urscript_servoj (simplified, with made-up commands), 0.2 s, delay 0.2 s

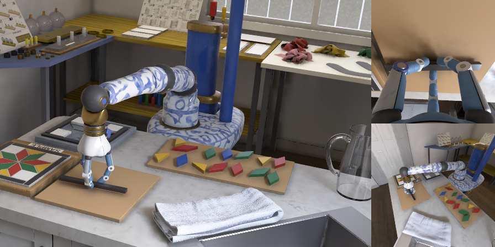R joints -11 69 -54 35 49 89 -80, 701 -28 33, 0 0 -100, 44 90 0, 21, tips 0 -18 146, 16 8 146, -17 10 147. Torso joints 524. Base. Camera 1986 664 789, -88 -29 -36, -34 94 7
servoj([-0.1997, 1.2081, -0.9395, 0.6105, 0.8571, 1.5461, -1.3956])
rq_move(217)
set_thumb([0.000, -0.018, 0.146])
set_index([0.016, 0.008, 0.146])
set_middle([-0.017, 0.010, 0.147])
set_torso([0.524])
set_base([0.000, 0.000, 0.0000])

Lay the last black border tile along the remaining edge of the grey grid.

servoj([-0.1680, 1.2007, -0.9331, 0.5320, 0.8487, 1.6018, -1.3657])
rq_move(243)
set_thumb([0.000, -0.013, 0.145])
set_index([0.010, 0.006, 0.144])
set_middle([-0.010, 0.005, 0.143])
set_base([0.000, 0.000, -0.0002])
